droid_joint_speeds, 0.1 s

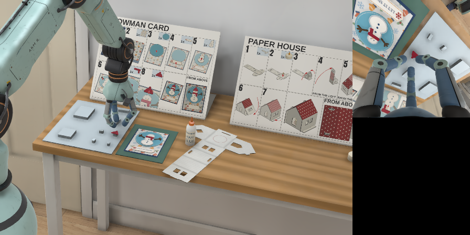R joints -5 41 93 -2 38 -109, 513 49 55, -1 -1 -100, -44 90 0, 23, tips 0 -20 147, 16 10 147, -17 9 146. Torso joints 244. Base. Camera -719 -980 1014, 72 47 -50, 57 -82 5

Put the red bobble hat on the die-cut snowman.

[-0.01, -0.01, 0.07, 0.07, -0.09, -0.19, 0.84, 0.000, 0.000, 0.000, 0.000, 0.000, 0.000, 0.000, 0.000, 0.000, 0.000, 0.000, 0.000, 0.00]
